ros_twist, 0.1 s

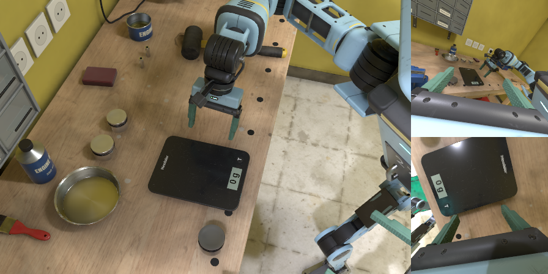R 403 -396 949, 21 13 -97, 66 -75 4, 93. L 391 35 1134, 27 -96 -7, -94 -28 21, 110. Camera 704 127 1741, -28 -52 -81, -88 48 -1

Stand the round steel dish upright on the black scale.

right_twist: {linear: {x: 0.198, y: 0.052, z: 0.047}, angular: {x: -0.10, y: -0.35, z: -0.55}}
right_gripper: {position: 0.085}
left_twist: {linear: {x: 0.000, y: 0.000, z: 0.000}, angular: {x: 0.00, y: 0.00, z: 0.00}}
left_gripper: {position: 0.110}
